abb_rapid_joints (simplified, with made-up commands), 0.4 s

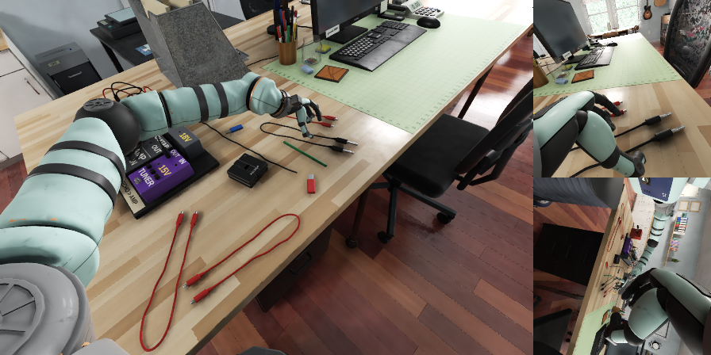R joints 94 125 -80 113 -35 67 28, 442 -366 270, 73 23 -65, -30 95 0, 14, tips 14 21 90, 14 58 92, 5 37 62. L joints 81 62 -74 77 -96 34 -145, 687 196 65, 2 -56 -83, -100 -3 0, 41, tips 13 -2 98, 13 -76 99, 5 -37 62. Torso joints 165. Base. Head 28 38. Camera 188 39 484, 53 36 -76, 45 -89 -11
T_ROB_R: MoveAbsJ [93.7,124.6,-79.5,113.0,-34.8,67.2,28.1], v10, fine, tool0;
T_ROB_R: g_MoveTo 13.8;
T_ROB_R: Set_thumb [14.2,20.7,90.2];
T_ROB_R: Set_index [14.1,57.8,91.7];
T_ROB_R: Set_middle [5.0,36.6,62.4];
T_ROB_L: MoveAbsJ [80.9,62.0,-74.0,77.1,-95.7,33.8,-145.2], v10, fine, tool0;
T_ROB_L: g_MoveTo 41.3;
T_ROB_L: Set_thumb [13.0,-2.4,98.5];
T_ROB_L: Set_index [12.5,-76.0,98.9];
T_ROB_L: Set_middle [5.4,-36.5,62.1];
Set_torso [164.9];
Set_base [0.0,0.0,0.0];
Set_head [27.6,38.2];

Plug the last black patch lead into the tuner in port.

T_ROB_R: g_MoveTo 13.7;
T_ROB_R: Set_thumb [14.1,20.6,90.5];
T_ROB_R: Set_index [14.2,58.1,92.0];
T_ROB_L: MoveAbsJ [80.6,60.5,-74.1,76.9,-95.7,33.4,-146.0], v40, fine, tool0;
T_ROB_L: Set_thumb [12.9,-2.3,98.5];
T_ROB_L: Set_index [12.6,-75.5,98.8];
T_ROB_L: Set_middle [5.4,-36.7,61.6];
